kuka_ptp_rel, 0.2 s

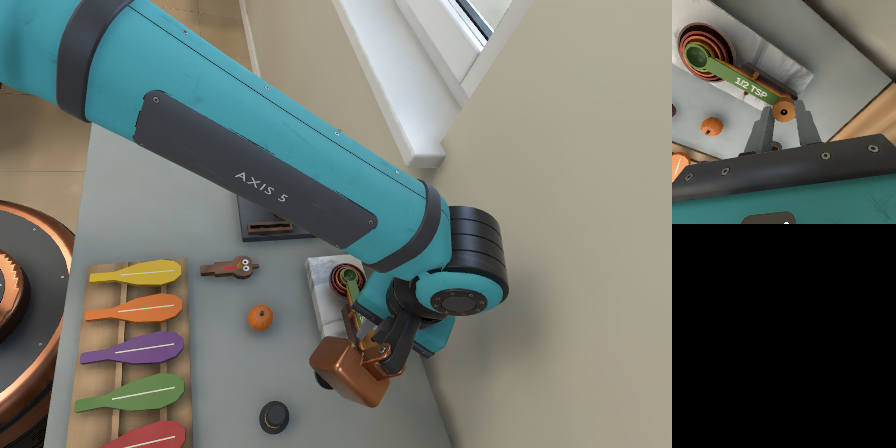R joints 16 17 91 0 71 111, 791 -216 836, 1 0 -100, 79 -61 1, 27. Camera 577 -365 1322, 29 55 -78, 96 -12 27

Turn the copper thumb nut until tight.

PTP_REL {A1 0.11, A2 0.03, A3 -0.03, A4 0.19, A5 0.05, A6 21.87}
GRIP(0.0)
